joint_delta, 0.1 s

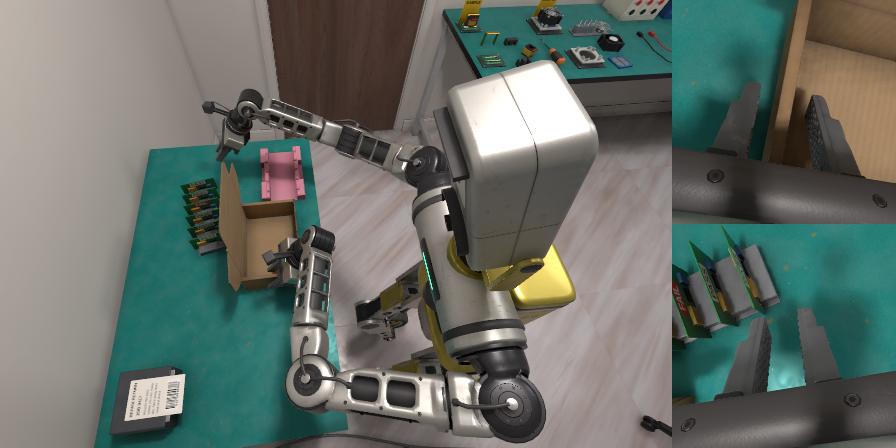R joints 40 51 -9 72 -126 77 -11, 573 -503 127, 57 2 -82, 4 -100 0, 22. L joints 74 -8 -95 89 -140 94 101, 424 -121 63, 58 3 -82, 4 -100 0, 36. Torso joints 424. Base. Camera 323 219 894, -8 -51 -86, -99 10 4

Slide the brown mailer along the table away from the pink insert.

L500500500500500500500497 B500500500
